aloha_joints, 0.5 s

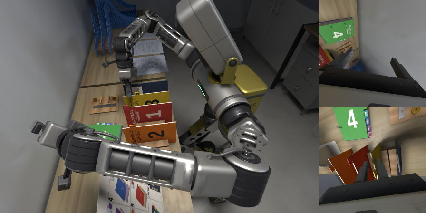R joints 126 45 -104 107 -58 79 68, 404 -119 172, 6 28 -96, -13 -95 -28, 25. L joints -43 140 52 72 -19 47 -105, 600 163 331, 53 -69 -49, 64 -6 77, 110. Torso joints 241. Base. Camera 382 503 728, -12 -67 -74, -97 23 -5
[-0.746, 2.449, 0.915, 1.249, -0.339, 0.827, -1.827, 1.00, 2.191, 0.782, -1.807, 1.874, -1.009, 1.371, 1.188, 0.23, 0.241, 0.000, 0.000, 0.000]

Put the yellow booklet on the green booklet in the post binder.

[-0.747, 2.449, 0.915, 1.249, -0.339, 0.827, -1.827, 1.00, 2.360, 0.626, -1.797, 1.954, -0.895, 1.574, 1.375, 0.23, 0.241, 0.000, 0.000, 0.000]
